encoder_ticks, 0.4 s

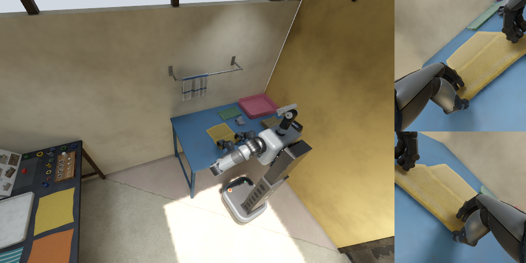R joints -5 25 -53 114 -22 -66 56, 419 -50 34, 7 0 -100, 99 11 7, 32, tips 16 22 123, 26 70 124, 6 71 124, -15 71 121. L joints 7 61 -64 124 -12 -56 81, 419 158 39, 8 -1 -100, -99 10 -8, 32, tips 17 -23 124, 26 -71 124, 6 -71 124, -15 -71 121. Torso joints 739. Base. Camera -345 946 1469, 56 -35 -75, -48 -87 5
1996,2336,1443,3350,1797,1296,2686,32,16,22,123,26,70,124,6,71,124,-15,71,121,2132,2745,1323,3457,1909,1416,2975,32,17,-23,124,26,-71,124,6,-71,124,-15,-71,121,739,0,0,2048

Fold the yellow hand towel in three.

1995,2330,1441,3310,1790,1325,2698,32,16,22,123,25,71,124,6,71,124,-15,71,121,2130,2719,1316,3415,1900,1433,2975,32,17,-22,124,26,-71,124,6,-71,124,-15,-71,121,739,0,0,2048
